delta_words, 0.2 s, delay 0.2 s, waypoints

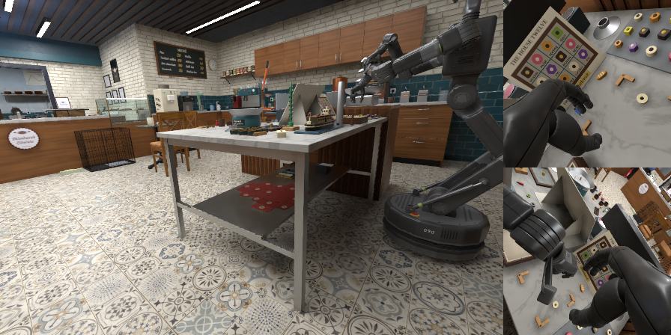R 893 -228 1705, 0 100 0, -100 0 9, 65, tips 15 6 124, 24 87 125, 6 87 126, -10 40 66, -22 39 59. L 797 -11 1698, 0 100 -1, 46 -1 -89, 42, tips 15 -18 125, 23 -75 125, 7 -75 125, -10 -40 66, -22 -39 60. Base. Camera 934, -1 27 96, 100 4 0

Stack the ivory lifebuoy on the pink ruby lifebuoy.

R right 0 tipaway 0 open 1t500500500i500500500m500500500r500500500l501500499 L right 60 down 70 away 70 cw 1 open 1t500501500i500500500r500500500l500499500 B500500500
